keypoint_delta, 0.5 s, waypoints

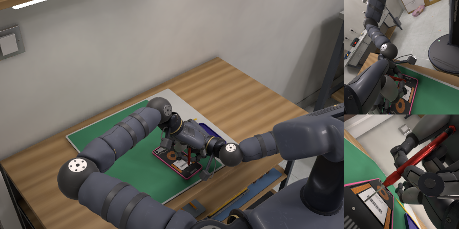R 26 960 978, -51 64 58, -65 -72 23, 0, tips 35 65 102, 20 42 63, 5 40 64, -10 38 59, -22 37 55. L 76 935 849, -5 100 4, -100 -5 -4, 0, tips 17 -34 106, 19 -54 108, 7 -46 62, -10 -43 56, -22 -42 51. Base. Camera 1796, 2 66 75, 100 -2 0

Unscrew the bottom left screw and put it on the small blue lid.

R500499500t500500500i500500501m500500500r500500500l500500501 L499500499508500507498500498t500498498i501505497m500501501r500500500l501500501
